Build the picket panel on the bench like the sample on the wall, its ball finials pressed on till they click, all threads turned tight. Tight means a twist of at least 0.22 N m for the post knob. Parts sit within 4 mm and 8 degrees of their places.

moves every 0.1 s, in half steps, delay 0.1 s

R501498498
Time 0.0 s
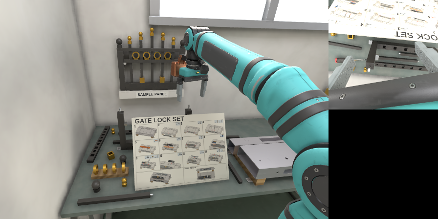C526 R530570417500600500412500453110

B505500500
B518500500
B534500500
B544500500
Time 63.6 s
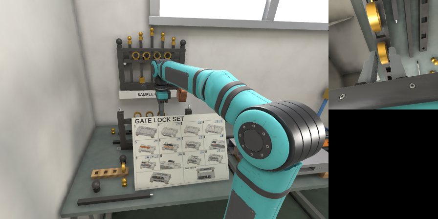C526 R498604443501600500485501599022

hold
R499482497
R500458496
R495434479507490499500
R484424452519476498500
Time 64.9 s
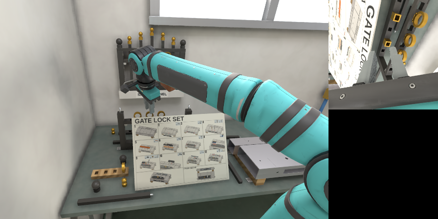C526 R484584410505594532437478574025

R431594393523426476500
R435612404525426477500
R436624414526428475500
R437634425526430475500
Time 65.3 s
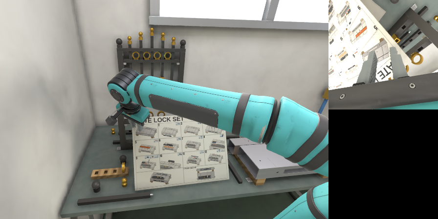C526 R473596392503588547410482540025

R441640439526434475500
R446644457526440475500
R455634477522452480500
R467616499514466485500
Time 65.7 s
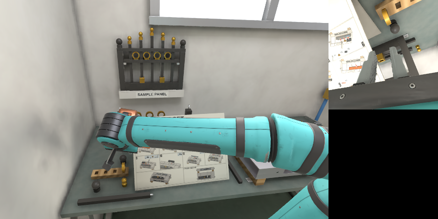C526 R463618382495580559400492502025

R478584511509480491500
R490548511
hold
hold
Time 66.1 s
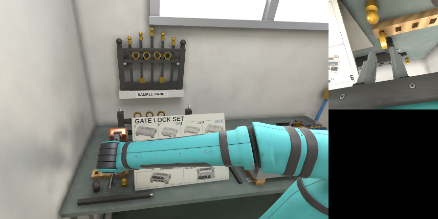C526 R458634383491576564401500486025

hold
hold
hold
R499516515
R496534529
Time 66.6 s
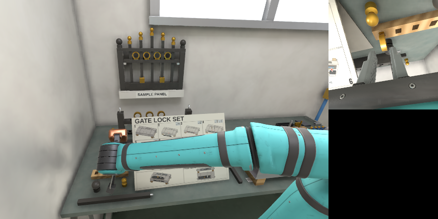C526 R458635383491576564401500486025

R494546538
R495542536
R498530526
R500520518
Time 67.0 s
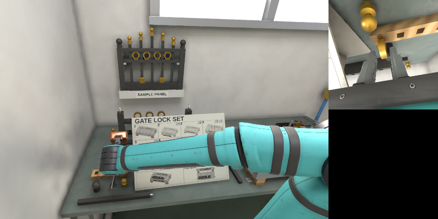C526 R457642389491576564401500486025

R500512509
R500506504
hold
hold
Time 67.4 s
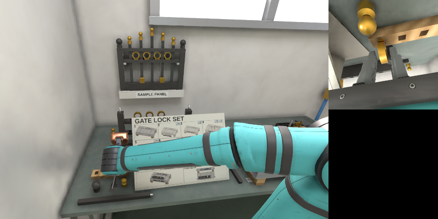C526 R457644390491576564401500486025

hold
R503498499500502500475
hold
hold
hold
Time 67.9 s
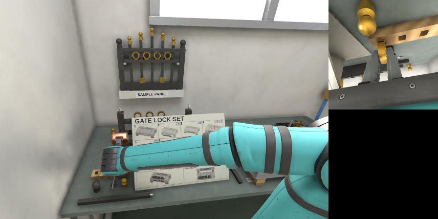C526 R457644391491576564401500486011

R501492498
R501480498
R501466498
R501454498
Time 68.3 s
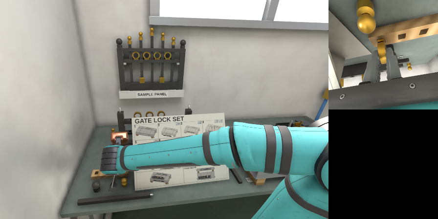C526 R457643390492576564401500487011

R501456498
R501468498
hold
hold
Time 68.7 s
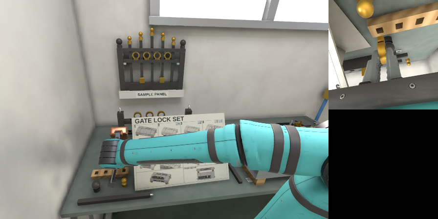C526 R457637390492576564401500487011

hold
hold
R501466498
R499430497
R497384492498504499500
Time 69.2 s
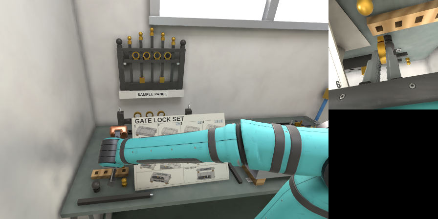C526 R457635390492576564401500487011

R498354486497512496500
R512334486492524498500
R531330491486536502500
R560334506479548505500
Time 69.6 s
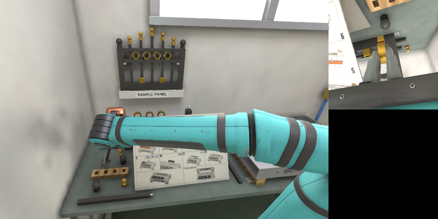C526 R457612389497578562400501494011

R584344520477558506500
R603358541477566506500
R614374558479574505500
R623400581483582503500
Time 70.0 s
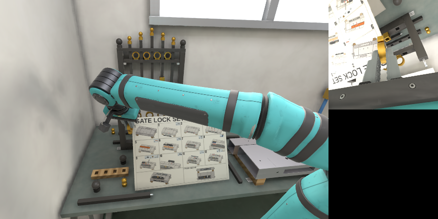C526 R470587393511586550403498525011

R627428598489588499500
R623464619497590496500
R620496631506590492500
R611526640515588488500
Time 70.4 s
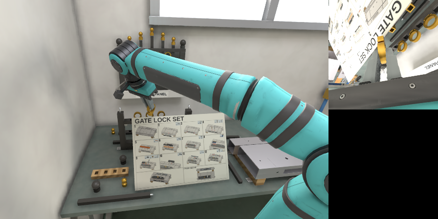C526 R489576409531589534426500567011

R601550641520584483500
R589568638525576481500
R579580628527568482500
R563582602526556484500
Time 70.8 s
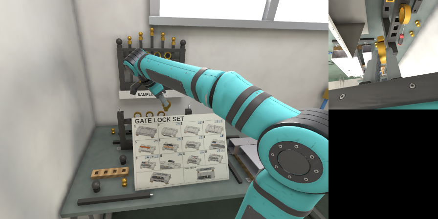C526 R505584431551583524463496593011

R548574574522544487500
R527552543514528489500
R514528521
hold
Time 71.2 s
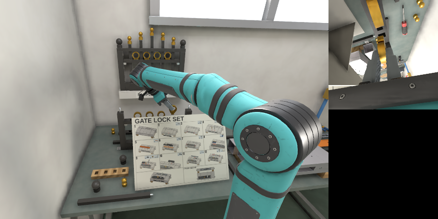C526 R512595443562576519485487598011

hold
hold
hold
R500512500
R499526502
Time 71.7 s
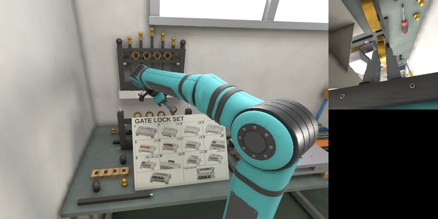C526 R512596444563576519486487598011

R499530502
R500524500
R500512496
R502506492
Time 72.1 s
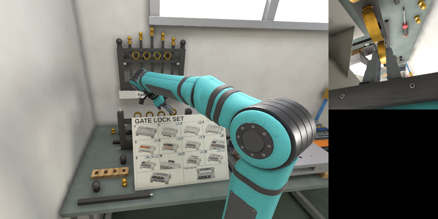C526 R512601444563576519486487598011

R502502492499498502500
R501504494496498500500
R500506500489500499500
R500508504483500498500
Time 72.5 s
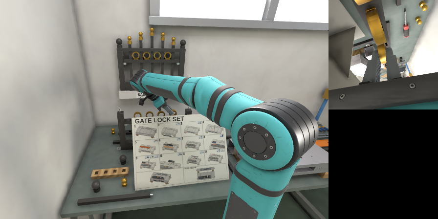C526 R512602443562576519485488598011

R500510509479500498500
R501510507481500497500
R500506504487500498500
hold
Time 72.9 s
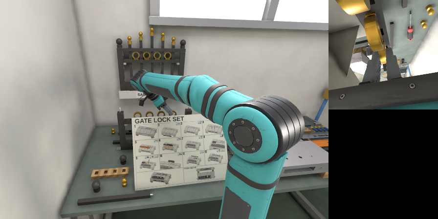C526 R512603445563577511485498599011

hold
R501500498
hold
hold
R501500498500500500510
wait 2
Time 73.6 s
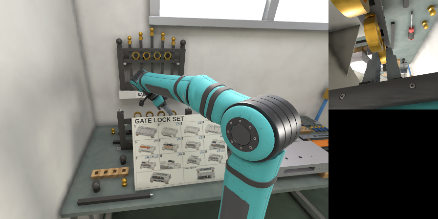C526 R512604445564576510485500599012

hold
R493486496
R476466494497498501500
R462444494490486502500
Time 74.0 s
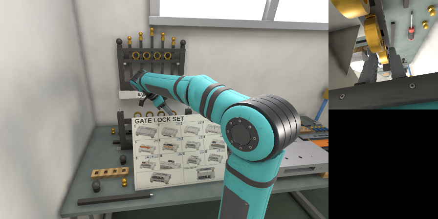C526 R511603445564576509485500599021

R457432496476466503500
R476428503466446505500
R508430515462432503500
R551442528466424501500
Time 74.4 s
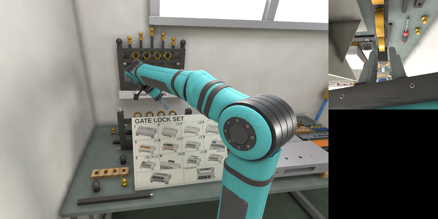C526 R505593445560579511467512593021

R592460540470420498500
R622482547472416497500
R642502548474416498500
R647520546475416501500
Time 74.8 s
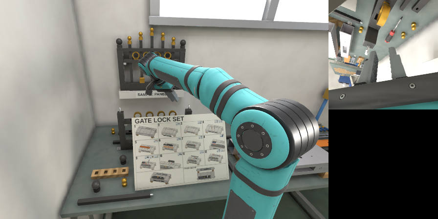C526 R519587451553582522430528566021

R644536540473416504500
R637546534470416505500
R630554531470418505500
R626560526470418505500
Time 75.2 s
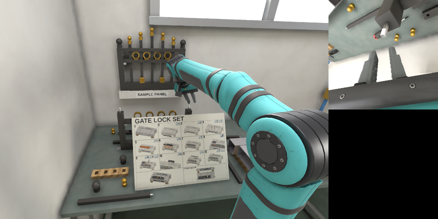C526 R542593458539587530408533522021

R623566522473418504500
R623572518473416504500
R621574514474416502500
R619576513472416502500
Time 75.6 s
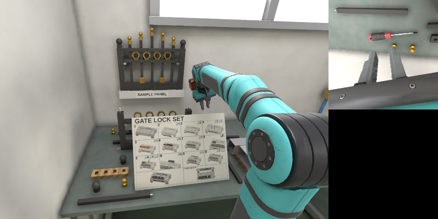C526 R562604462522593530409530473021

R618578511471416499500
R619582509471416499500
R618586506472416497500
R619586505473416500500
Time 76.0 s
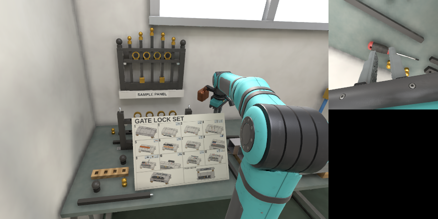C526 R581617464510597522432523431021

R617588504473416500500
R614586502473418500500
R607586501475420501500
R592576500479426501500
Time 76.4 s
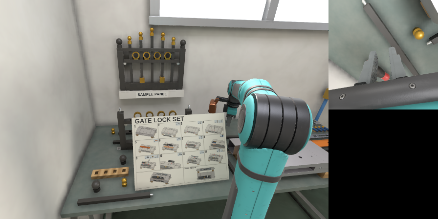C526 R600632465502599510471510405021

R572562499483438503500
R548542498488456501500
R524522497493476501500
hold
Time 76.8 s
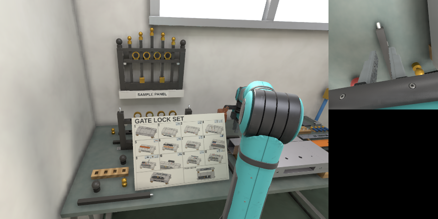C526 R612642465499600501504501400021

hold
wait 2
R501524498
R501548498
R504562497
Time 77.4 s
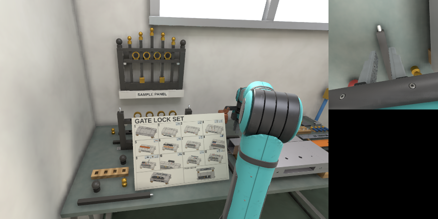C526 R612643465499600500506500400021

R502556496
R502540496
R499524497
R499512497
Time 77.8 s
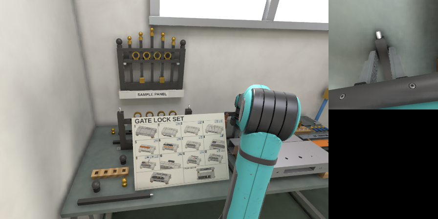C526 R613653465499600500506500400021

hold
hold
R499498497501500498497
hold
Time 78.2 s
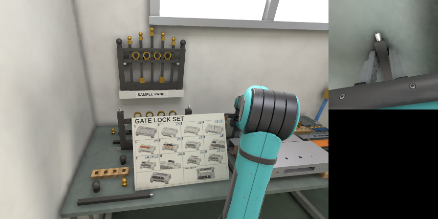C526 R613655465499600500506500400021

R499496497501500498497
hold
R500496500500500500497
hold
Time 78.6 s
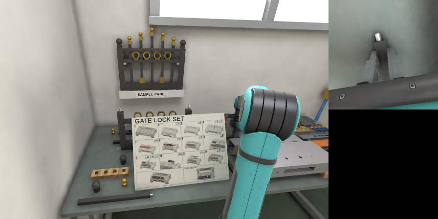C526 R613655465500600500506500400016

R498494499
R497472496502500501496
R493442496500500504509
R484404496501500516500
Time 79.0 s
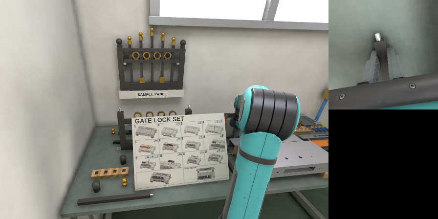C526 R613653465500600500506500400016

R473378495498500530500
R460362495496500543500
R445358494498500548500
R431360494497500550500
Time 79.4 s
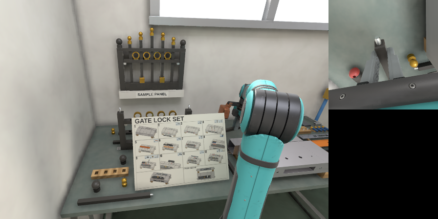C526 R608635465484599499506500400016

R422370494498500548500
R425390493496498543500
R436416494498498535500
R456448493499500524500
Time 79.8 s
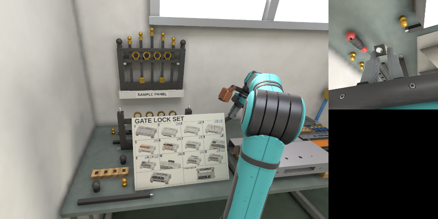C526 R597615464460592498506500400016

R476472494500500513500
hold
hold
hold
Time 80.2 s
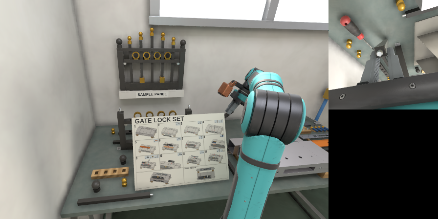C526 R593610464453588497506500400016

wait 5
R497498496500500500490
R495494497501500498500
R479472501511494497500
R459444501521486495500
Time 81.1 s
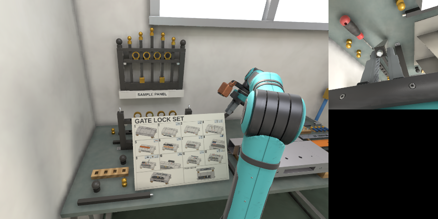C526 R592610464453588497506501400016

R433408504536478491500
R414382506545472487500
R401362505551466483500
R396354505552462482500
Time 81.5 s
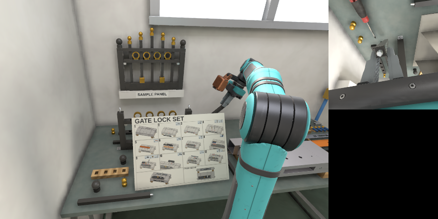C526 R582596465458590509519518404016

R396350505550460481500
R399350505548458480500
R403348500545456478500
R407348493540452478500
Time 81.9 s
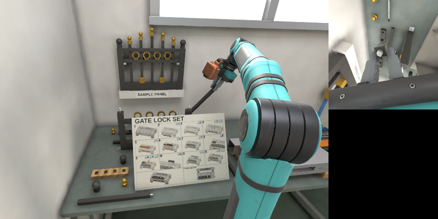C526 R565572466465590525543540419016

R407358480531446478500
R405374465523442476500
R394396448515440474500
R382414436511442470500
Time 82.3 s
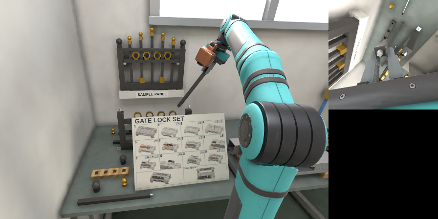C526 R550550463468590531570544444016

R368430428511444465500
R360440426510446463500
R359450428511446461500
R364458433511446461500
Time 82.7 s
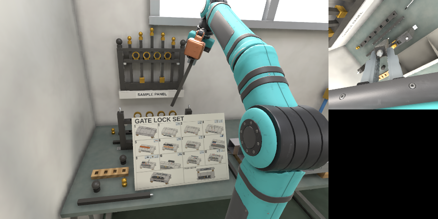C526 R529539453478594528591530472016

R377470437510448463500
R394482448509450464500
R425496462509456469500
R452508475506464474500
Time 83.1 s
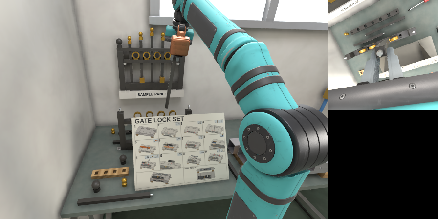C526 R510535443491595528600509501016

hold
R492504494
R499500497501496498500
hold
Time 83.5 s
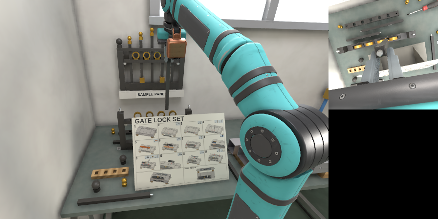C526 R505536441496595530599500513016

hold
hold
R502518496
R504538497502502501500
